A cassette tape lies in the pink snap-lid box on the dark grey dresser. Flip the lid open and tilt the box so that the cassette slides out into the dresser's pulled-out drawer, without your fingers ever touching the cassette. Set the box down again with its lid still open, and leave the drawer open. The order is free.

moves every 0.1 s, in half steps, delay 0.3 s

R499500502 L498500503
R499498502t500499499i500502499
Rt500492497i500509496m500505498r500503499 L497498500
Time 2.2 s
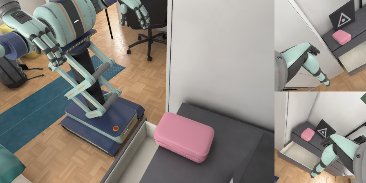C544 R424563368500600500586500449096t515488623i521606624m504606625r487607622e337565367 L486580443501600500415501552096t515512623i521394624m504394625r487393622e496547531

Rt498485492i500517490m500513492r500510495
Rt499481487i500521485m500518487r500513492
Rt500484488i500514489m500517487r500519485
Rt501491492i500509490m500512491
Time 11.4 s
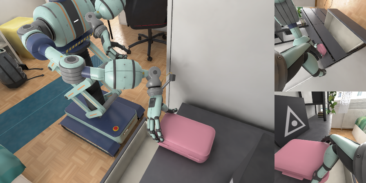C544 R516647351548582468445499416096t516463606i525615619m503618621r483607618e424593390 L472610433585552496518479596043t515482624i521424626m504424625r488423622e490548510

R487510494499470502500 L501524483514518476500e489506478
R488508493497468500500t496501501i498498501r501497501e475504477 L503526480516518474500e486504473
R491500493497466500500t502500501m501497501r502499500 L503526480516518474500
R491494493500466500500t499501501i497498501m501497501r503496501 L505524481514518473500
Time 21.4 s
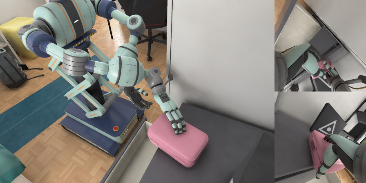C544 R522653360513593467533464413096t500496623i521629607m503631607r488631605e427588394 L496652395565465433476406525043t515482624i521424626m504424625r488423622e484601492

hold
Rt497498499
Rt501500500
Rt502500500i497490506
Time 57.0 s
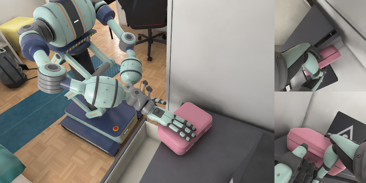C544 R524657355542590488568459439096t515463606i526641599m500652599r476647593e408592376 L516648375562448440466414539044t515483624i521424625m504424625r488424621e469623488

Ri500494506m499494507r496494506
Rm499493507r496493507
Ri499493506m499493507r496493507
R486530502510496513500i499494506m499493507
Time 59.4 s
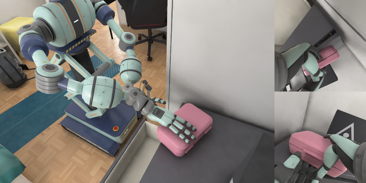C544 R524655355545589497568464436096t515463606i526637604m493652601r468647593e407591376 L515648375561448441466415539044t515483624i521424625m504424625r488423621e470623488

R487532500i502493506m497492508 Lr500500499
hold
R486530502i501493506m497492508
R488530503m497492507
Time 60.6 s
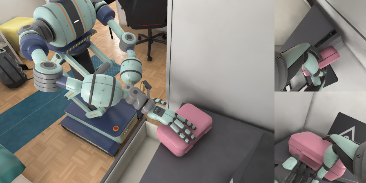C544 R524652355541591495572464440096t515463606i527630611m488644609r464638602e406587375 L516648375562448441466414539044t515483624i521424625m504424625r488423621e470623488

R484524498i497498502r502500501
Rm498494504r497494504
Ri496496503m499493505r496492505
Rm499493506r497493504
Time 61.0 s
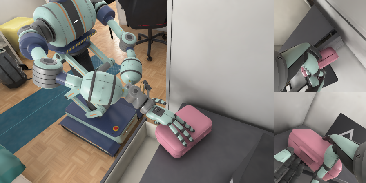C544 R521652351533593486575465444096t515463606i527630610m487642611r459633605e407584376 L516648375562448441466414539044t515483624i521424625m504424625r488423621e470623488

Rm501494506r499494505
hold
R487518500r500493505
R487510500507504508500i497497502m502494506r500493506
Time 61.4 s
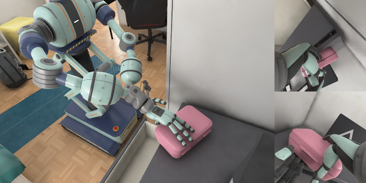C544 R521652351533593485575464445096t515463606i525630610m486642612r457631606e407585376 L516648375562448441466414539044t515483624i521424625m504424625r488423621e470623488

R487504500
R489498501i497498501
R490500503i498500500m501495504
hold
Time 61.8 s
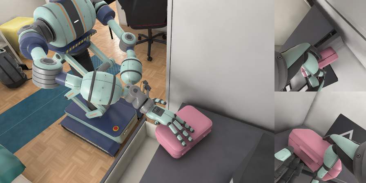C544 R521652351533593485575464444096t515463606i525629612m487640614r458629607e407584375 L516648375562448441466414539044t515483624i521424625m504424625r488423621e470623488

Ri500502498m500496503
Ri505502499m500495504
Rm500496503r499499500
Ri501501499m500498502r500499501
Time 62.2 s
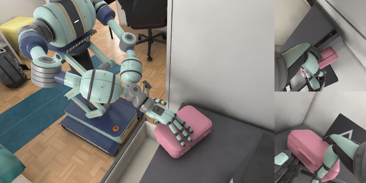C544 R520650351531594486575466443096t515463606i522626614m488637617r458626610e407582375 L516648375562448440466414539044t515483624i521424625m504424625r488423621e470623488

Ri496500500m500501500r500500501
Ri497501499r500501500
Ri498503498m500501500r500502498
Rm500501500
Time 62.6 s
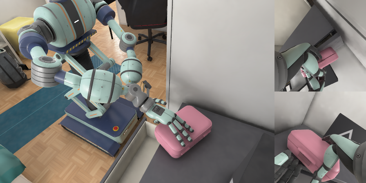C544 R520650351531594486575467443096t515463606i526626614m488637616r457626610e407582375 L516648375562448440466414539044t515483624i521424625m504424625r488423621e470623488

Ri499504497m503498502r504500501
Ri498499499m508488505r516498503
Ri498497499m512487498r526501499
Ri499504494m513491491r524503494
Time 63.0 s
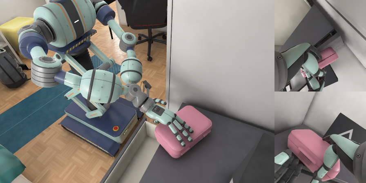C544 R520651351531594486575467443096t515463606i523628612m488640614r458628608e407582375 L516648375562448440466414539044t515483624i521424625m504424625r488423621e470623488

Ri500505494m509498488r518503492
Ri500503496m508501489r506502496
R496496502i500499500m502502499r500501500
R496484502m499499504
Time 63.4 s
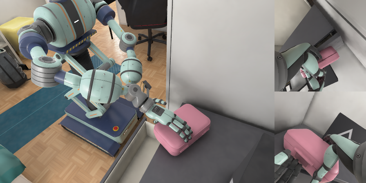C544 R520651351531594486575467442096t515463606i521627610m500630611r483629607e407582375 L516648375562448440466414539044t515483624i521424625m504424625r488423621e470623488

R496478502m497498505
R495484503m498499503
R494494501498502499500
R497500495498508496500
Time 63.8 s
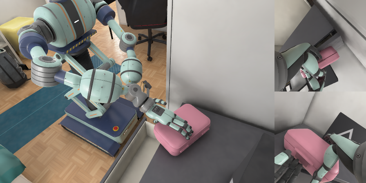C544 R520650351530594487575468442096t515463606i521630607m506631605r488631604e407582375 L516649375562448440466414539044t515483624i521424625m504424625r488423621e470623488

R497502490498512493500
R499500489498514493500
R497498490497512495500
hold
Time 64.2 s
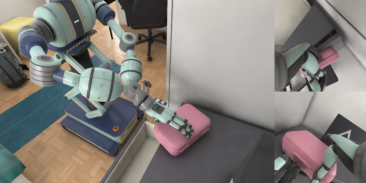C544 R520648350531594485573466441096t515463606i521630607m504630608r488631604e407581375 L516648375562448440466414539044t515483624i521424625m504424625r488423621e470623488

hold
R494506511500502497500e520514513 L496496499500506500500
R492514517497502495500e520516513 L495494496500510500500
R491518518494502495500e517526511 L497492498500512500500e496504499
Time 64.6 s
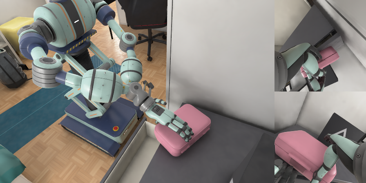C544 R521648348533592481567463436096t515463606i521630607m504630608r488631604e407583376 L516648375562448440466414539044t515483624i521424625m504424625r488423621e470623488

R490516515495502496500 L495490496500512500500e493506499
R493520509 L494496501500508500500e491506495
R495522503498500499500 Le489502491
R496524502
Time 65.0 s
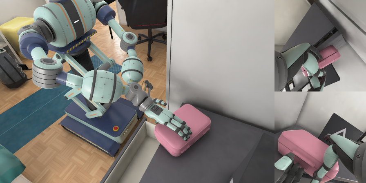C544 R520650350536591479565459436096t515463606i521630607m504630608r488631604e407584375 L516648374558448437468414541044t515483624i521424625m504424625r488423621e471623489

R496524502
R495530503r500499500 L498496503
R495538503m501496503
R495544503i500497502r500497502
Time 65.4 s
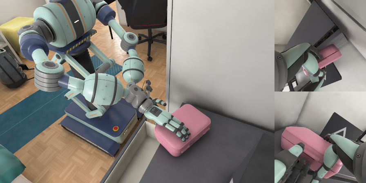C544 R520654351537590477564457437096t515463606i521630607m504632607r488632604e407588376 L515648373556449435470414542044t515483624i521424625m504424625r488423621e472624490

R495550503m501493505r500495503
R495552503i500494505r499494505
R493552505i500492506m500490507
Ri499490507m500487509r499492506
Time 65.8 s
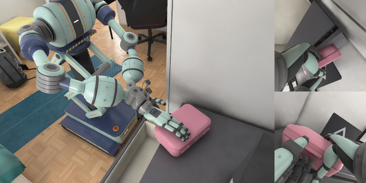C544 R520656351540588474563453437096t515463606i521634603m504636604r488635601e407591376 L515647373556448435470414542044t515483624i521424625m504424625r488423621e471624490

R493548502i499489508m500485510r499491507
Ri500488509m501484511r499490507
Ri500487510m501485510r499489508
Ri500486510m501483510r500488508 L500502500
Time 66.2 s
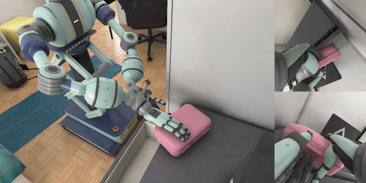C544 R520658351542586472561451438096t515463606i521636602m504638602r488637600e407594376 L515647373556448435470415542044t515483624i521424625m504424625r488423621e471624490

R491550505515498517500i500485510m501482511r500487509
R489552507518498519500i500485510m501481511r500487509
R488554508519498521500i500484510m501480511r500486509
R488558508519498521500m501479511
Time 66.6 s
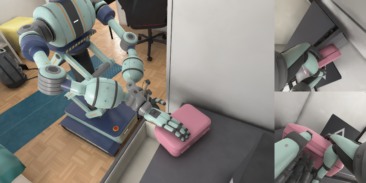C544 R520657351543586472561450439096t515463606i521634604m504636604r487635601e407594376 L515647373556448435470415542044t515483624i521424625m504424625r488423621e471624490

R487560510519498521500i499484509m501478511r499486509
R487562510520498523500i499483509m500477511r499485509
Ri499483510m500476512
Rm500475512r499484510
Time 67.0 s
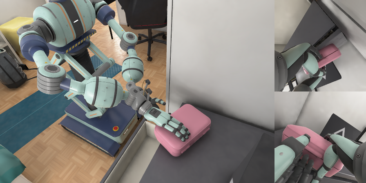C544 R520656351541587474562452437096t515463606i521632605m504635605r488633602e407593376 L515647373556448435470415542044t515483624i521424625m504424625r488423621e471624490

R487568507i499483510m500474512
Ri499482510m500473512r499483510
Rt493503503
Rt487514510i499482510
Rt488523514m500473512
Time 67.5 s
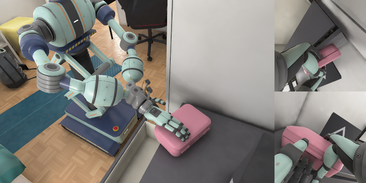C544 R520656351540588476562455436096t515463606i521632606m504635605r488633603e407591376 L515647373556448435470415542044t515483624i521424625m504424625r488423621e471624490

Rt490521510
Rt497527508
Rt503541506
Rt501544505
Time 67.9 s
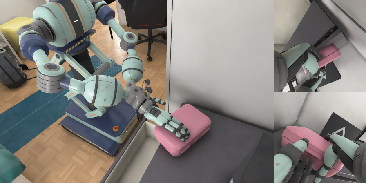C544 R520656351540588476562455436096t502481618i521631606m504635605r488633603e407592376 L515647373556448435470415542044t515483624i521424625m504424625r488423621e471624490

hold
hold
hold
L506506492
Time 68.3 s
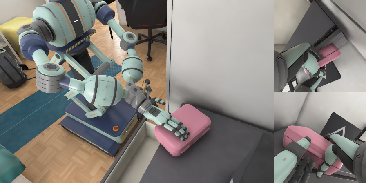C544 R519656352540589476561455435096t499492620i521634604m504638604r487636601e407592376 L514647374556448435469415542044t515483624i521424625m504424625r488423621e471624490

L510506487
L510506487
L507504491
R494564498 L507498495
